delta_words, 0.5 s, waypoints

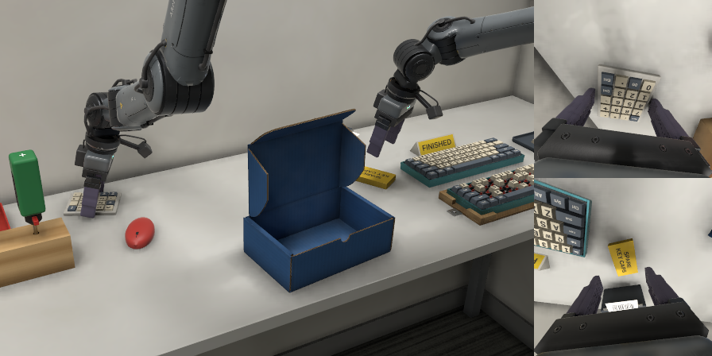R 267 624 1354, -20 97 13, -55 0 -83, 75. L -360 702 1225, -24 97 -2, 5 0 -100, 94. Base. Camera 1518, 1 47 88, 100 -1 0

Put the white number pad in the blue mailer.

R right 0 L right 0 tipaway 0 close 16 B500500500
